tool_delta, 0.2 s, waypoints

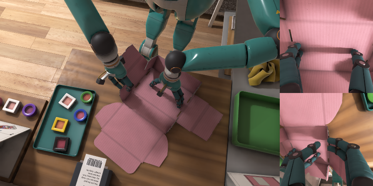R -72 735 344, 20 97 -16, -76 25 60, 17, tips 0 -24 145, 12 10 142, -12 10 142. L 103 800 336, -3 100 -6, -79 1 61, 126, tips 0 76 146, 12 -74 146, -12 -73 147. Base. Camera 817, -1 92 39, 100 1 0

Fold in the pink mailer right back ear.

R499500504500499500509t500500500i500511504m500509504 L497501514499499501491t500490504i500501500m500527505 B500500500
